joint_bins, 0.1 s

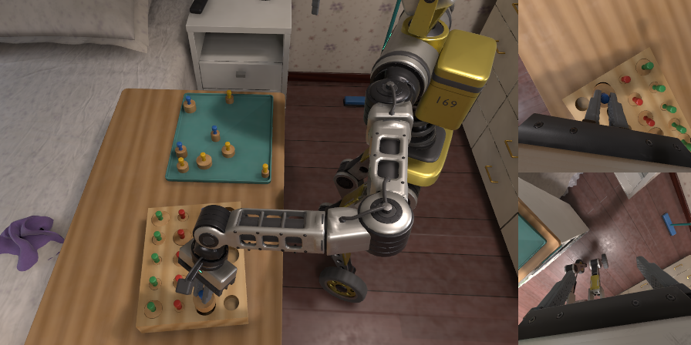R joints -25 132 30 115 124 -74 40, 379 -270 250, 0 0 -100, 0 -100 0, 110. L joints 82 108 -90 89 -103 74 -118, 250 689 123, 6 30 -95, 98 -20 0, 14. Torso joints 415. Base. Camera 13 878 923, 28 -53 -80, -89 -46 -1

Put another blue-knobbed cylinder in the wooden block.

128 128 128 128 128 128 128 255 128 127 127 127 128 127 128 1 128 128 128 128
